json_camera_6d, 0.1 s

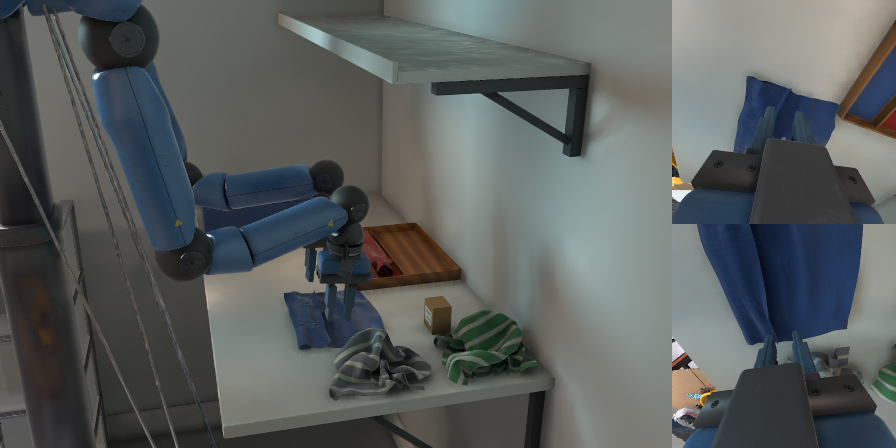R 5 175 1382, -9 94 33, 98 2 22, 25. L -40 111 1550, -9 94 33, 93 -4 37, 28. Base. Camera 709, -1 -94 -35
{"right": {"position": [0.005, 0.175, 1.382], "rotation": [-0.197, -0.339, 0.920, 0.976, 0.016, 0.215], "gripper": 0.025}, "left": {"position": [-0.040, 0.111, 1.550], "rotation": [-0.359, -0.336, 0.871, 0.929, -0.041, 0.367], "gripper": 0.028}, "base": [0.000, 0.000, 0.000]}

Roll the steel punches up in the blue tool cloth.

{"right": {"position": [0.039, 0.171, 1.389], "rotation": [-0.188, -0.340, 0.922, 0.981, -0.025, 0.191], "gripper": 0.030}, "left": {"position": [-0.009, 0.109, 1.555], "rotation": [-0.375, -0.326, 0.868, 0.926, -0.090, 0.366], "gripper": 0.028}, "base": [0.000, 0.000, 0.000]}
